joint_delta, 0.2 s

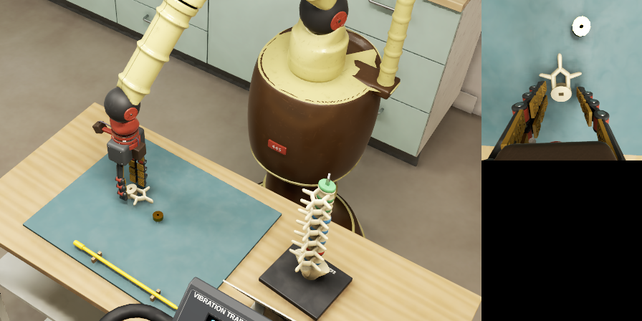R joints 19 28 35 81 0 38 -115, 601 -199 44, -1 0 -100, 99 11 -1, 51. Torso joints 193. Base. Camera 1500 678 1417, -60 -37 -72, -57 82 5

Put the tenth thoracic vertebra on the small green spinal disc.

R500505504499500490500500 B500500500
